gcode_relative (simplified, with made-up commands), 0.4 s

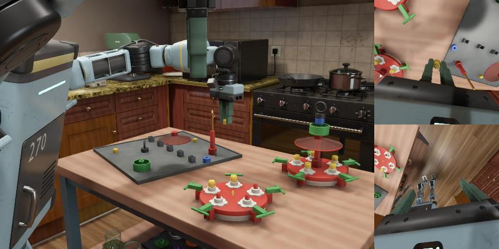R 423 -266 424, 0 0 -100, 0 -100 0, 110. L 549 393 177, 0 1 -100, -61 79 1, 18. Base. Camera 399 -795 473, 2 97 -25, 100 -2 -2

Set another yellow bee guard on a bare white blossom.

T2 G91 G1 X16.6 Y-91.6 Z-31.7 A-0.1 B-0.1 C-9.1 S0.0
